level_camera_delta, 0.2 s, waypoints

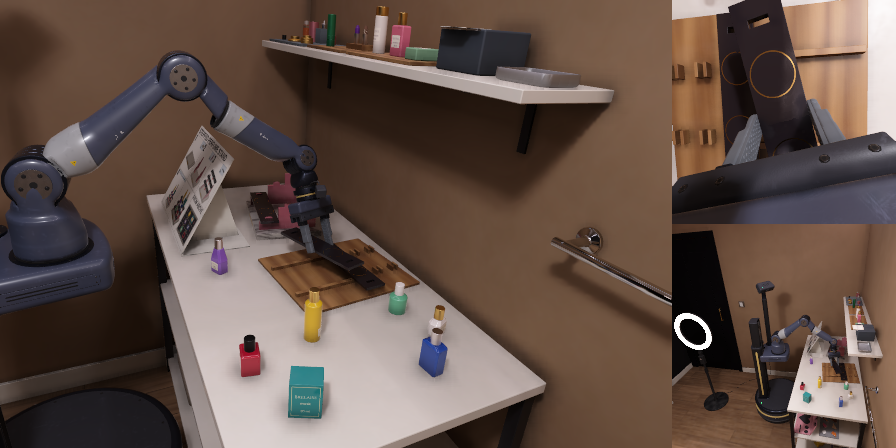R -7 523 1071, 28 91 -30, -71 -1 -70, 55. Base. Camera 605, 3 40 92, 100 -7 0

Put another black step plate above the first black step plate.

R480440560501429501491 B500499500
